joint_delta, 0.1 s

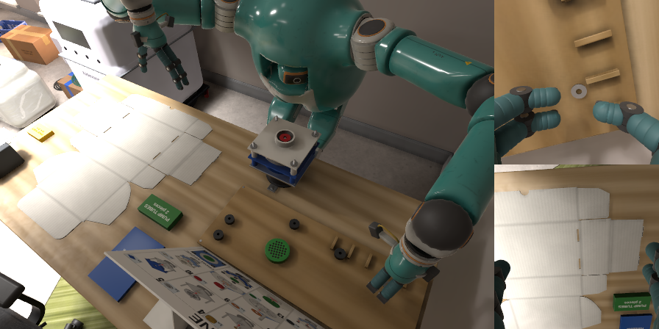R joints 116 77 -43 114 112 -115 -19, 439 -220 957, 0 0 -100, 0 100 0, 126, tips 0 -75 146, 12 74 147, -12 74 147. L joints 109 89 -80 74 101 -83 -10, 573 484 774, 0 0 -100, -94 34 0, 27, tips 0 23 130, 12 -22 131, -12 -21 131. Torso joints 293. Base. Camera 882 392 1406, -51 -40 -77, -55 83 -7

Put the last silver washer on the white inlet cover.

L493500500502500507501499t500500501i500500500m500500500
